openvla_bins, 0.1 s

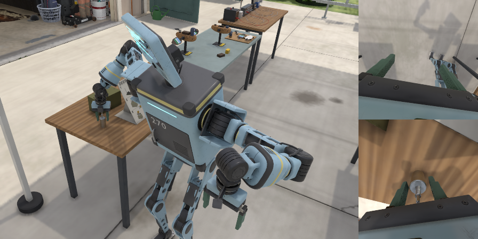R -489 -4 1902, -5 83 56, 100 1 7, 51. L 133 295 927, -5 83 56, -76 -39 52, 110. Base. Camera 1134, 5 -83 -55

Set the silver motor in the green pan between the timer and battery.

128 128 128 128 128 128 64 128 128 128 128 128 128 255 128 128 128
